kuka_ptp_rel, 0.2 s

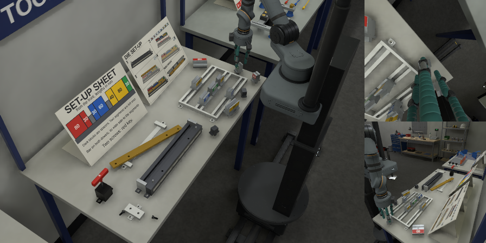R joints 41 -16 42 135 -3 3 -24, 421 -215 928, 0 0 -100, 2 -100 0, 54. Torso joints 888. Base. Camera -219 1428 2295, 36 -58 -73, -85 -53 0

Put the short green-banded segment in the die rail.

PTP_REL {A1 0.38, A2 -0.70, A3 3.37, A4 -0.86, A5 0.57, A6 -2.89, A7 1.20}
